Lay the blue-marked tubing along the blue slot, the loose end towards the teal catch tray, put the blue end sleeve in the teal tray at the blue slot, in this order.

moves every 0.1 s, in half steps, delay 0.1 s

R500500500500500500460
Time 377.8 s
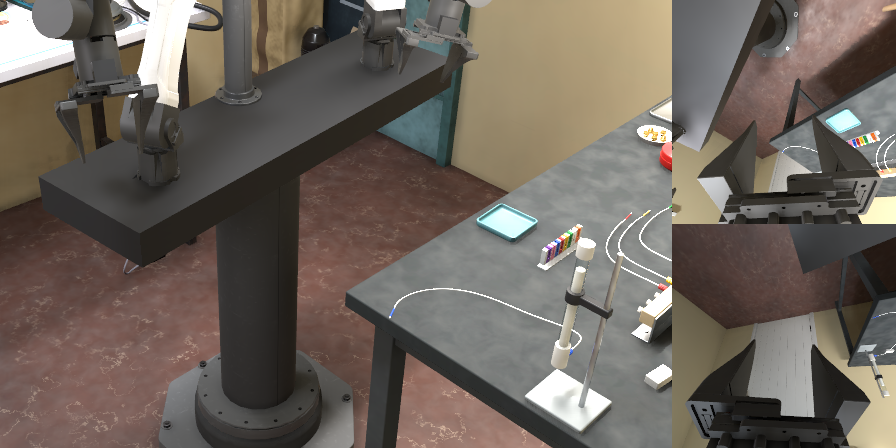C534 R435662526521586453593498537075 L546672622478594472597525505075

R515510495500494502460
R541526489503486504471
R577544485505468507500
R613562485508450509500
R635568485506438511500
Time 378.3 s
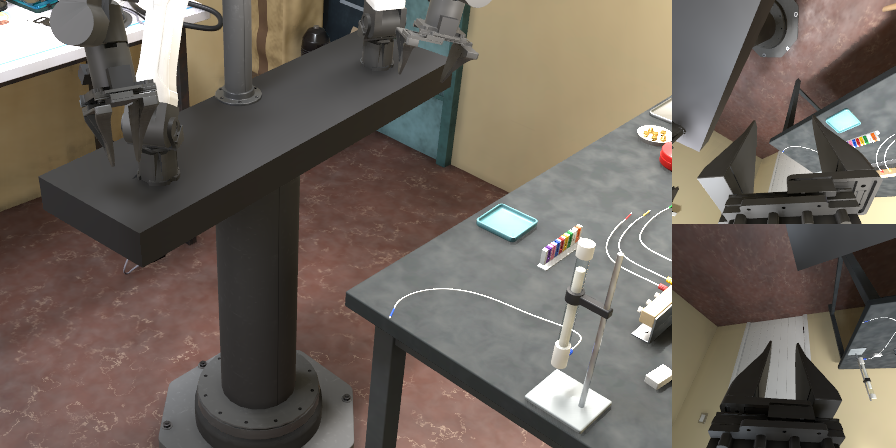C534 R442665525525587457588498548033 L546672622478594472597525505075

R647568483504428511500
R656558476497422509500
R669544467492418503500
R673540465490416500500
R669542465489412498500
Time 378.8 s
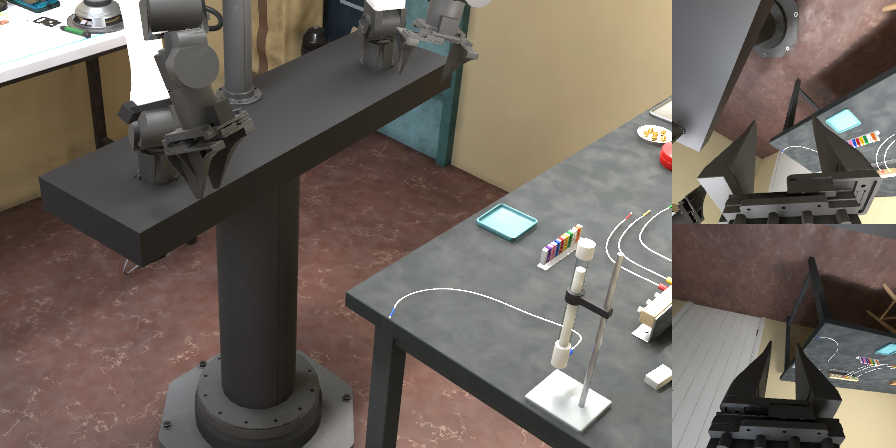C534 R472677525537591481550498587033 L546672622478594472597525505075

R662540464489408496500
R659540469491406493500
R653548478495402493500
R648554485499400492500
R637558493501398492500
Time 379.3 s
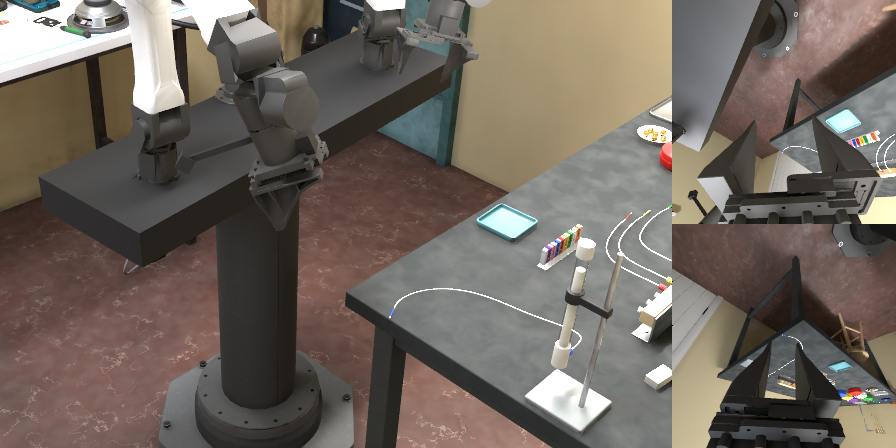C534 R495685523540591500506497600033 L546672622478594472597525505075

R626560499505396493500
R616560503505396491500
R610560506507394491500
R601564509509394490500
R593570511509394490500
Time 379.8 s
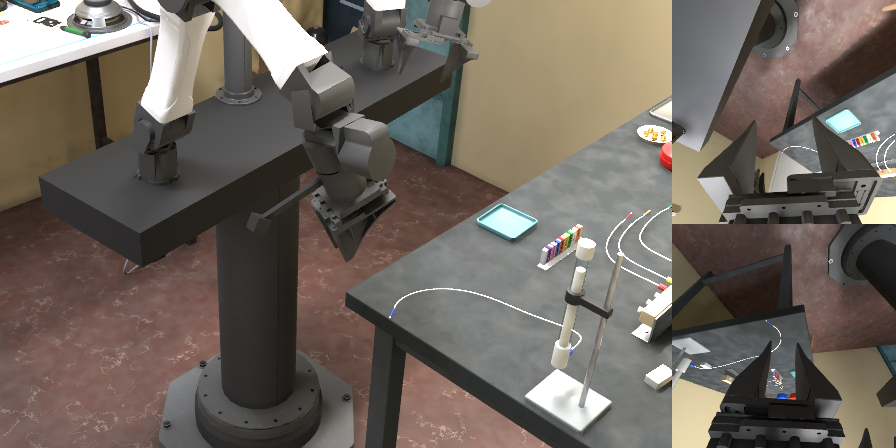C534 R516696521536590523453496588033 L546672622478594472597525505075

R581570513510398488500
R568566517511402490500
R554556519512412490500
R541544517511424492500
R533532515509440492500
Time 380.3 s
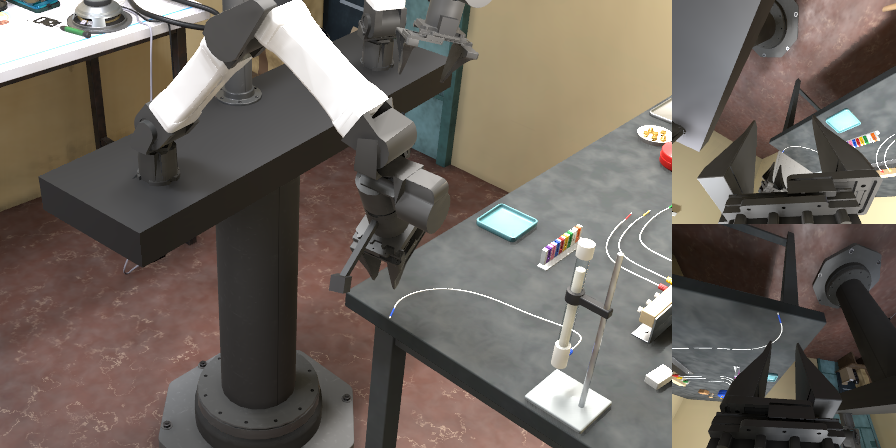C534 R531708520523588541416497554033 L546672622478594472597525505075

R526522512507456493500
R518516511
R512510510
hold
hold
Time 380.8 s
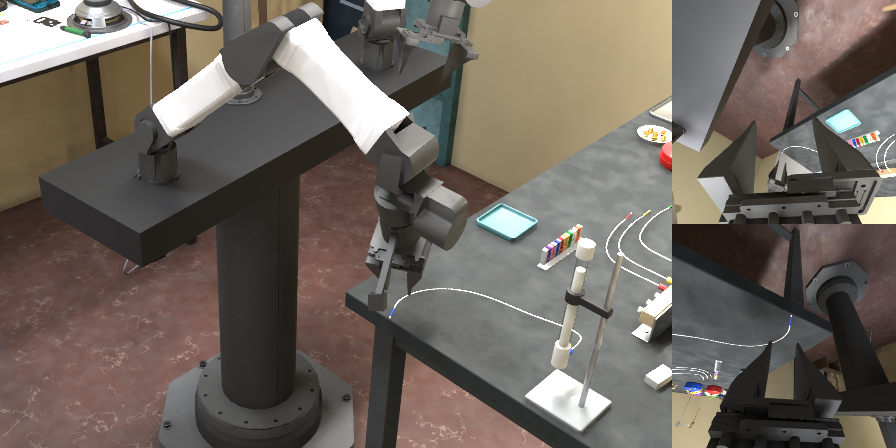C534 R535710520517587546406500535033 L546672622478594472597525505075

R504516511506494501492
R499540516
R493566521508494501500
R490582522509494503500
R484590525511494502500
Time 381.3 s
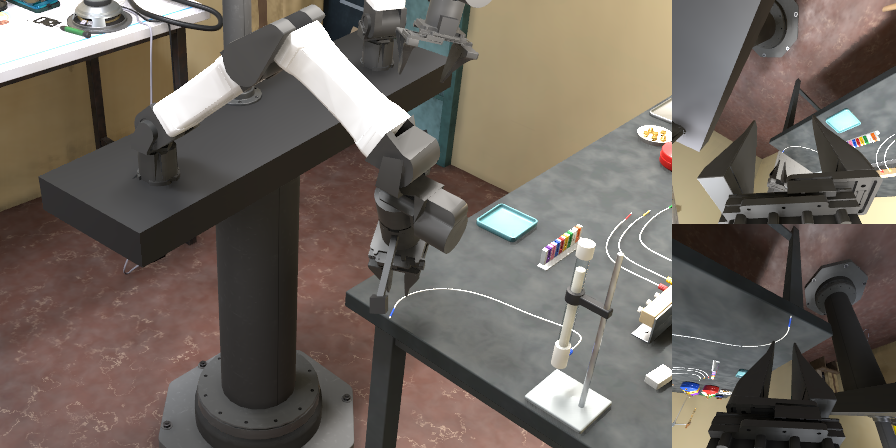C534 R534713521516587547406499534025 L546672622478594472597525505075

R487586520
R492574515506496501500
R498558511
R498548511504498499500
R498540511
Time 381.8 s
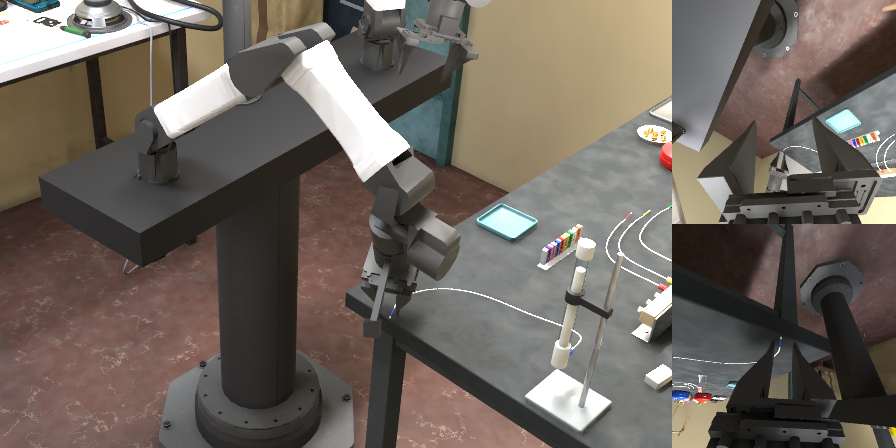C534 R532722523514586549406497533024 L546672622478594472597525505075

R496540511
hold
hold
R496540511506498501476
hold
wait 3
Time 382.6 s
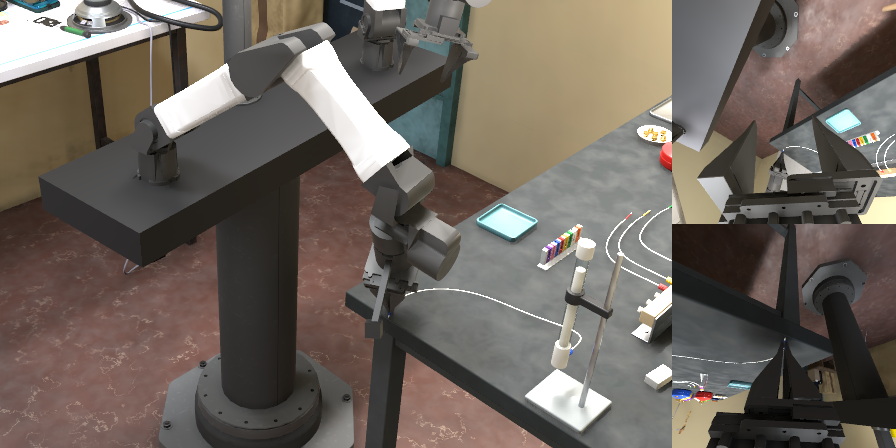C534 R533722522515586549406498533002 L546672622478594472597525505075

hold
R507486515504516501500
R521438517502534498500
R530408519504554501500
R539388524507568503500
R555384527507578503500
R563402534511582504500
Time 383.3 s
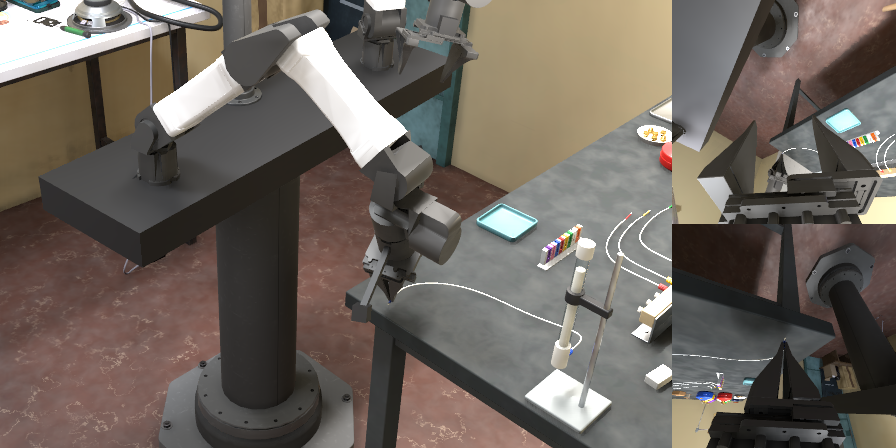C534 R534715524521586547413494550002 L546672622478594472597525505075

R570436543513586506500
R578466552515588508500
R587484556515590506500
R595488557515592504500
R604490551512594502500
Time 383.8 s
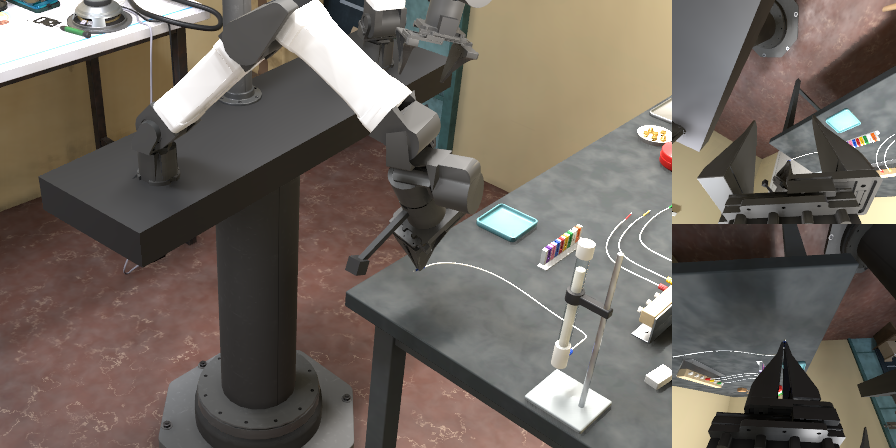C534 R547708533537585539446486583002 L546672622478594472597525505075

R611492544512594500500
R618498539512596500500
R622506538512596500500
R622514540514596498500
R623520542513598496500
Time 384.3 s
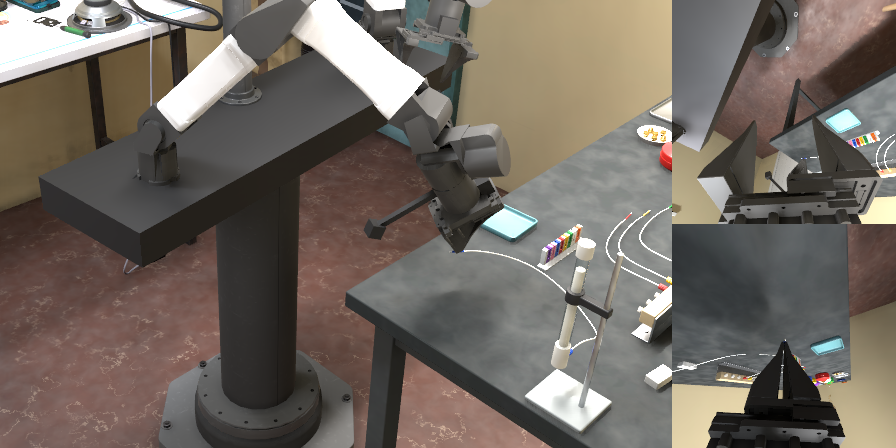C534 R561707542549583526483480597002 L546672622478594472597525505075

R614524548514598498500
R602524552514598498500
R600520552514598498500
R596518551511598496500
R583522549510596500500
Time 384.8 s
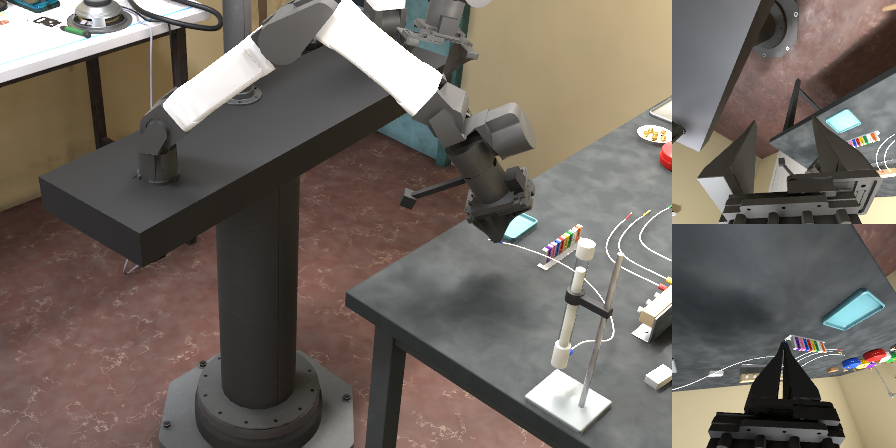C534 R578709553556582506528473592002 L546672622478594472597525505075

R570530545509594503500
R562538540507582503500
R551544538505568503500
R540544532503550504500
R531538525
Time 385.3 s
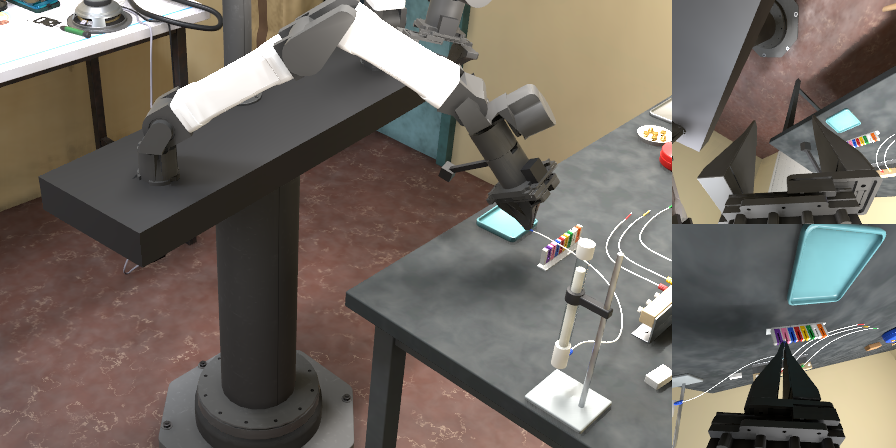C534 R593711563557581485563468570002 L546672622478594472597525505075

R517530515501522504500
hold
hold
hold
R497522496
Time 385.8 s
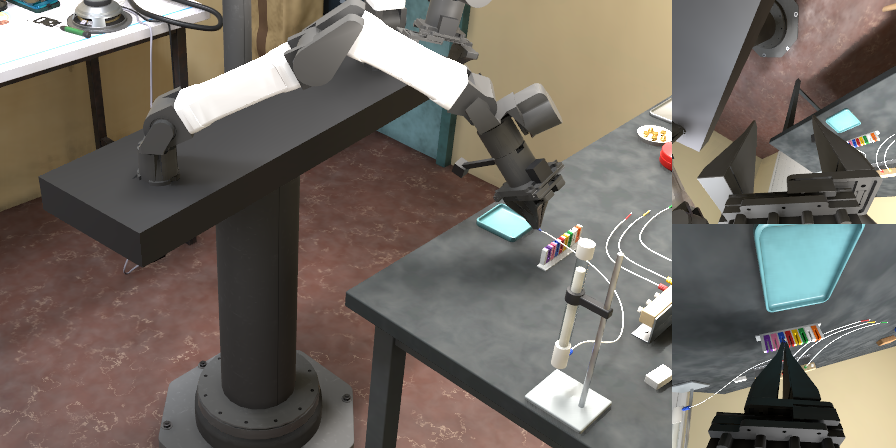C534 R595712566556581481568467565002 L546672622478594472597525505075

R501524496498504502500
R508524499500504500500
R512524502500504498500
R513526504
R509528505498504502500
R505528505
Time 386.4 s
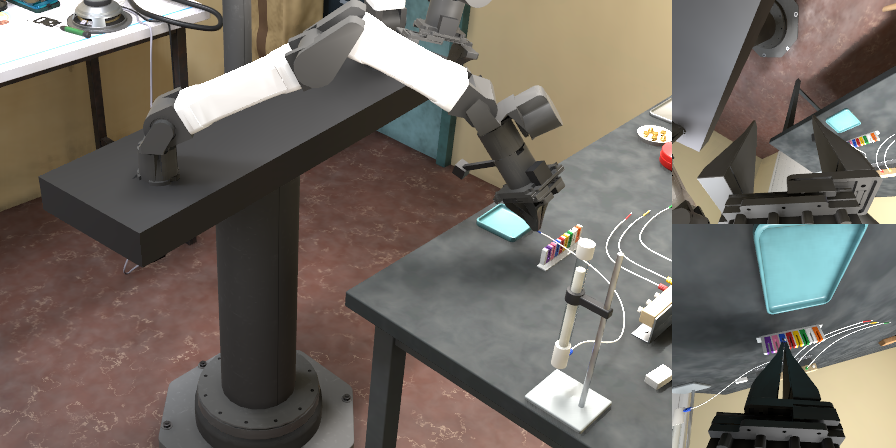C534 R595714566556581481569467565002 L546672622478594472597525505075

R503526508499504504500
R502530510499502504500
R502532512500502502500
R500524510500502500500
R495514509500502498500
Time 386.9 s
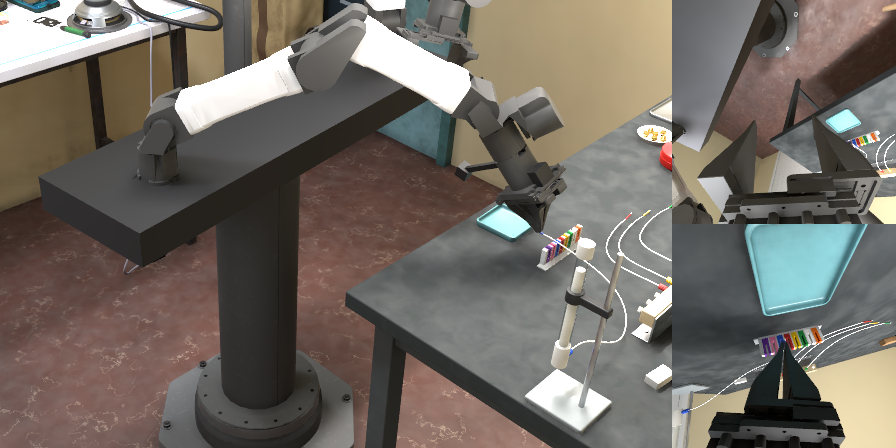C534 R597714566556580481569467565002 L546672622478594472597525505075

R495498509499502494500
R492484512499502492500
R490474514
R498456514498502490500
R512440510
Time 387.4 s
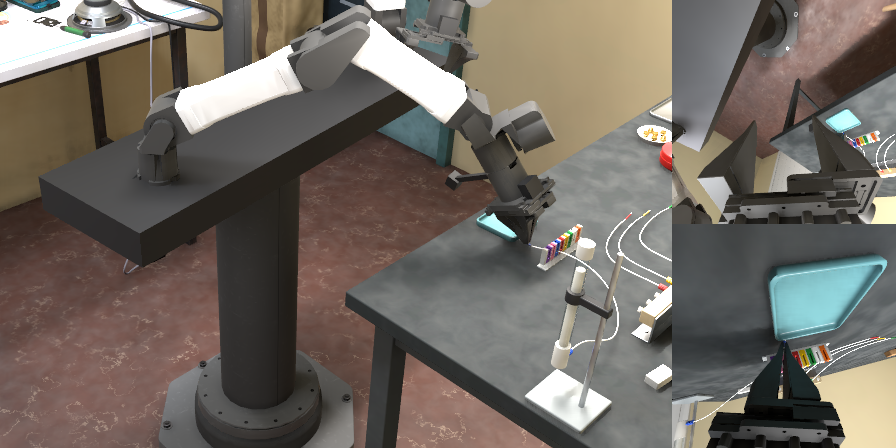C534 R592721568553583481570470565002 L546672622478594472597525505075

R519438507
hold
hold
hold
R517456503493512483500
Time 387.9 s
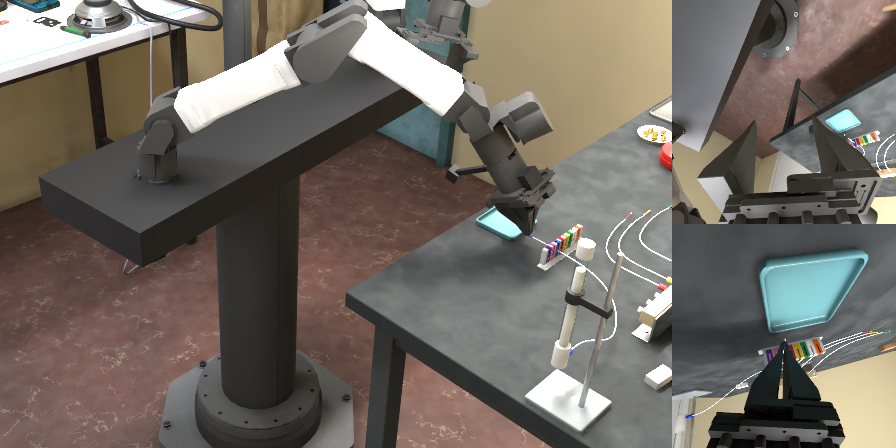C534 R593717569556581481569468565002 L546672622478594472597525505075

R526454508487518474500
R531476525486526476500
R538500542487530482500
R541504552489532486500
R539510550492530487500
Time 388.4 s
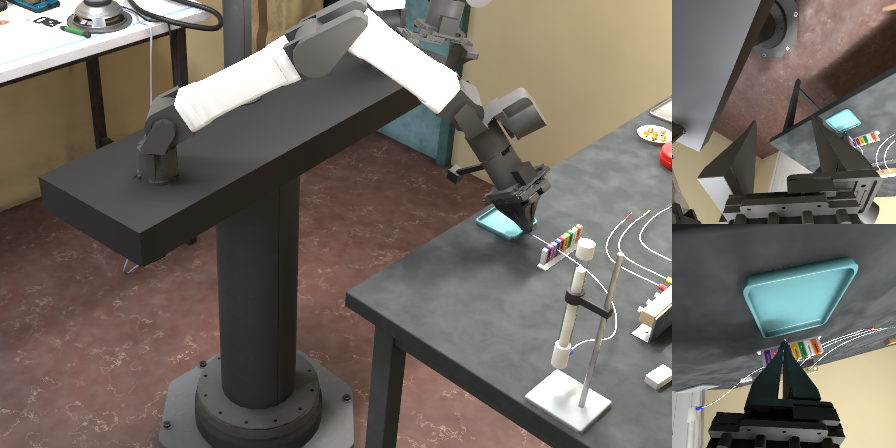C534 R594717572558577472572468561002 L546672622478594472597525505075

R529520540494526491500
R513530530
R503532518498514502500
hold
R499518508
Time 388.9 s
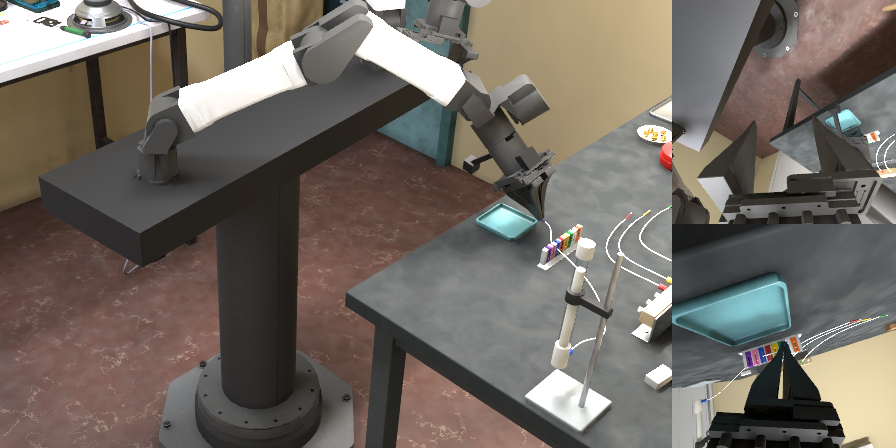C534 R600716579560572464576464554002 L546672622478594472597525505075

hold
R497514507498500502500
R482508501492494512500
R465498496483486521500
R454484494478480526500
R451468496474476529500
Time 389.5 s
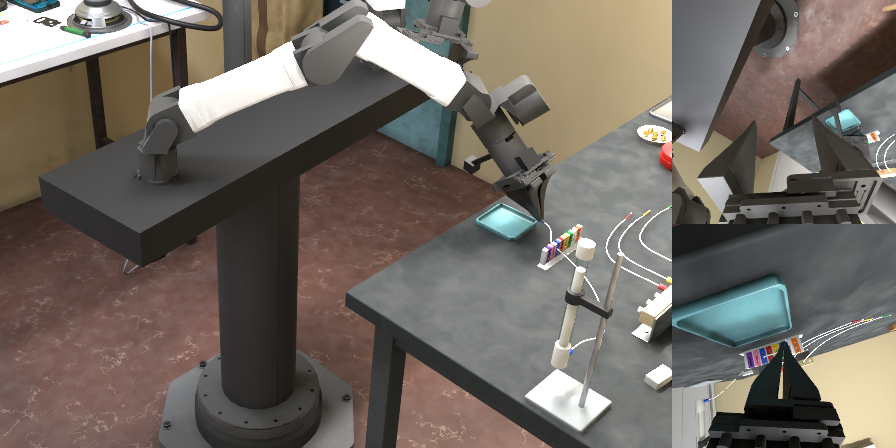C534 R599717578558572463577466554002 L546672622478594472597525505075

R451456498476476526500
R454444502476476524500
R454444504478476524500
R456450503478478524500
R462462504478478524500
